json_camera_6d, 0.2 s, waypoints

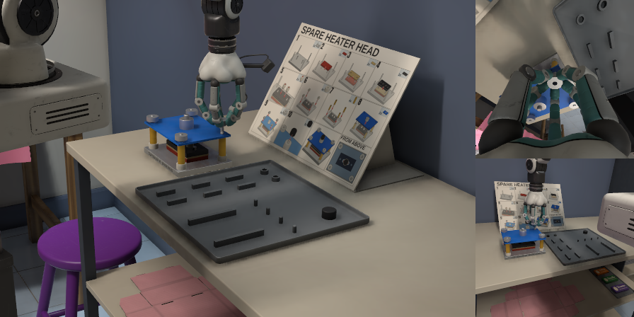R -34 -88 1727, -1 94 35, -81 20 -55, 22, tips 0 -19 146, 18 -6 146, 12 16 147, -11 15 147, -17 -5 146. Base. Camera 645, 1 -93 -36
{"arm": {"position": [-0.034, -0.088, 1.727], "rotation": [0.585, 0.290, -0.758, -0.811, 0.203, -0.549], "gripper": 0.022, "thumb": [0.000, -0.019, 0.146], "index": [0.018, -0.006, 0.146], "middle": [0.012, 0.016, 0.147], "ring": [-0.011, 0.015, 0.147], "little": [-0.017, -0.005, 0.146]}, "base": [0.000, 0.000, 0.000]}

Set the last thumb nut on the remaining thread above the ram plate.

{"arm": {"position": [-0.034, -0.082, 1.729], "rotation": [0.585, 0.290, -0.757, -0.811, 0.204, -0.548], "gripper": 0.007, "thumb": [0.000, -0.009, 0.141], "index": [0.006, -0.001, 0.139], "middle": [0.004, 0.003, 0.140], "ring": [-0.004, 0.002, 0.140], "little": [-0.005, 0.000, 0.139]}, "base": [0.000, 0.000, 0.000]}
